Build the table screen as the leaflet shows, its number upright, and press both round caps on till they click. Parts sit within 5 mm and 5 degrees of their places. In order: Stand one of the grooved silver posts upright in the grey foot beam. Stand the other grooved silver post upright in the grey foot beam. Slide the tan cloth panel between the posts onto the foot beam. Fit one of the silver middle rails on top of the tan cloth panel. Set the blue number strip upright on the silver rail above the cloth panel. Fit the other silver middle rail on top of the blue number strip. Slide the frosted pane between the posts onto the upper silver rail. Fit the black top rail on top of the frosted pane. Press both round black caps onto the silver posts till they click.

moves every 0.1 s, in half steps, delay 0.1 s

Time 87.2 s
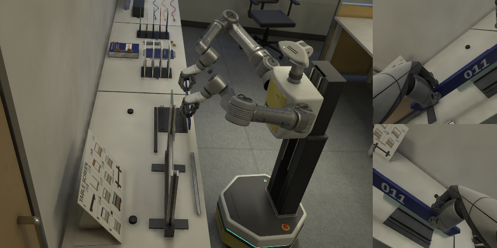C538 R528769678498600500400498494003t517540633i525559635m506559635r489546560e581700761 L532769618498600499600502505003t517459633i525440635m506439634r489454560e580700534

R501434405t499517494 L499434404t499483493
R500438407t499517494 L499436404t499483493e571474430
R498440406500502500500t499517494 L498438406t499483493e573478435
R497440403t499518494 L497440403t499483493e573486440
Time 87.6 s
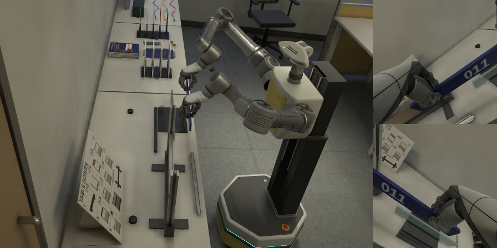C538 R528756658498600501400498494003t517540633i525559635m507559635r489546560e570692744 L531755598498600499600502505003t517459633i525440635m506439634r489454560e596694518

R494442402t499518494 L494444400t499483493e572492443
R494446402t499518494 L493444399t499483493e569496449
R494448402t499518493 L492448401t499483493e564498457
R492450401t499517493 L490448400t499483494
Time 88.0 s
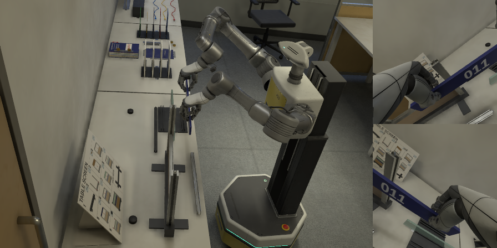C538 R526744636498600501400499495003t517540634i525559635m507559635r489546560e563685724 L529744576498600499600502505003t517459633i525440635m506440634r489454560e612693506

R487452401t499517493 L488450399t499483494
R486454401t499517493 L487452401t498483493
R486454401t499517494e493484397 L486454401t498483493
R484458400t499517494e498488397 L484456400t498483493
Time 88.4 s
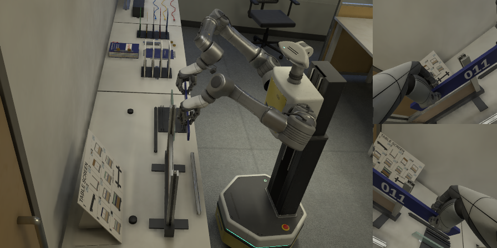C538 R523734614499600501400499495003t517540633i525559635m507559635r489546560e560680702 L526734554498600499600502505003t517459633i525440635m506440634r489454560e623694500

R481460401t498517494e501496394 L482458399t498483493
R479462400497500501500t498517494e504502393 L480462398497500501500t498483494
R477464401t498517494 L479464400t498483494
R475468400t498517494 L477466399t498483494
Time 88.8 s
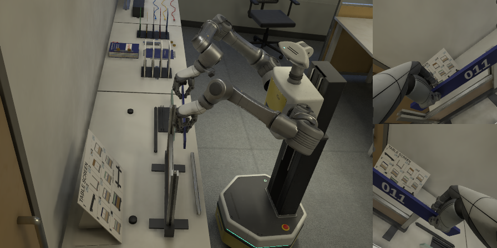C538 R519726591500600501400500495003t517540633i525559635m507559635r489546560e562680678 L522726531498600499600502505003t517459633i525440635m506440634r489454560e628695497

R472472401t498518494 L475472400t498483493e493502501
R471478405t498518494 L473476404t498483493e487500505
R475490424498502504500t498517494 L478486423t498483493
R482500449t498517493 L485500448t497483494i499508497
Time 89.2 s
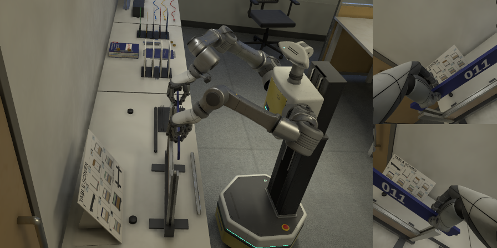C538 R514722570500600501400500495003t517540634i525559635m507559635r489546560e567685654 L516722510498600499600502505003t517459633i525440635m506440634r489454560e627696498

R490514478t498517493 L492514477497500501500t497483494
R494526498t498517494 L499522497t497483494
R498520506t498517494 L502516505t497483493
Rt498517494 L503504503500500500500t497483493
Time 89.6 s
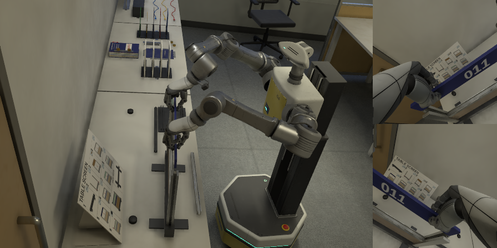C538 R512726567498600501400498496003t517540634i525559635m507559635r489546560e567687650 L515726507498600498600502505003t517459633i526440635m506440634r489454560e626698497

R503498503t498517494 Lt497483493
Rt498517494 Lt497483494
Rt498517494 Lt497483494
Rt498517494 Lt497483494
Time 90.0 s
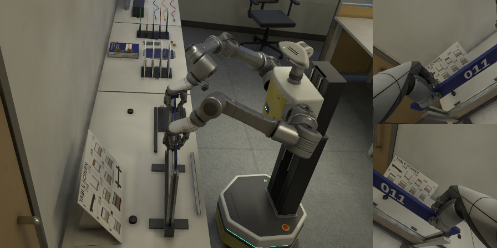C538 R512726567498600500400498495003t517540634i525559635m507559635r489546560e567687650 L515726506498600498600502505003t517459633i526440635m506440634r489454560e626698497

R501498507t497517494 L502498505t497483494
R502500510t497517494 L501496507t497483493
R502500510t497517494 L501496507t497483493
Rt497517494 Lt497483493
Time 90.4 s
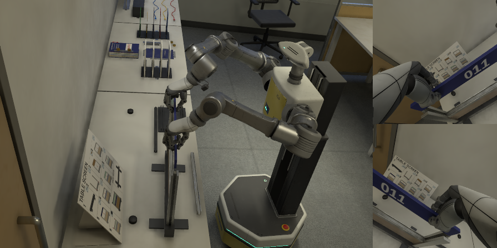C538 R512726567498600500400498495003t517540634i525559635m507559635r489546560e567687651 L515726507498600498600502505003t517459633i526440635m506440634r489454560e626698497

Rt497517494 Lt497483494
Rt497517494 Lt496483494
Rt497517494 Lt496483494
R502500505t497517494i499491497 L503502503t496483493
R502506505t497517494 L503508503t496483493
R500512504500498500500t497517494 L503512503502500501500t496483493
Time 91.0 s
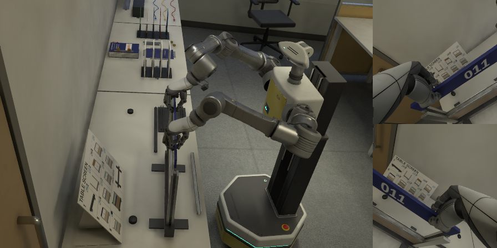C538 R512726568498600500400498495003t517540634i526559635m507559635r489546560e566687652 L515726507498600498600502505003t517459633i526440635m506440634r489454560e626698497

R501514503t497517494 L504514502t496483494
R503516503t497517494 L504518502t496483494
R503520503t497517494 L503520503t496483494
R502520505t497517494 L503520503t496483494
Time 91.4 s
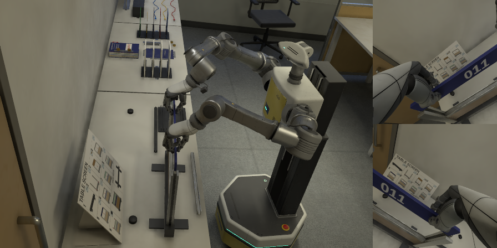C538 R511730568498600501400498495003t517539634i526559635m507559635r489546560e565689653 L515731507498600499600502505003t517459633i526440635m506440634r489454560e627700496

R503520503t497517493 L501518503t496483493
R503512503t497517493 L501510503t496483493
Rt497517493 L503502503t496483493
Rt497517494 Lt496483494
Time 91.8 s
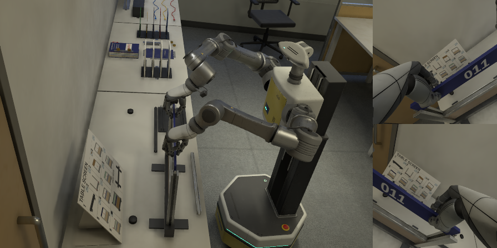C538 R511734568498600500400498495003t517540633i526559635m507559635r489546560e564690653 L515734507498600499600502505003t517459633i526440635m506440634r489454560e628701495

Rt497517494 Lt496483494
Rt497517494m499492496 Lt496483494
Rt497517494 Lt496483494
Rt497517494 Lt495483493
R504498502t497517494 Lt495483493
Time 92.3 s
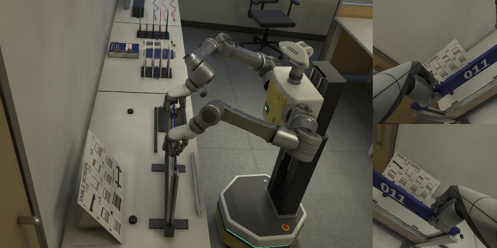C538 R512734568498600501400498495003t517539634i526559635m507559635r489546560e564690653 L515734507498600499600502505003t517459633i526440635m506440634r489454560e628701495

Rt497517494 Lt495483493
Rt497517494 Lt495483494
Rt497517493 Lt495483494
Rt497517493i497491496 Lt495483494
R503508503t497517494 L503508503t495483494
R503536503t497517494 L501536503t495483494
R501564503501500498500t497517494 L501562503t495483493e498514495
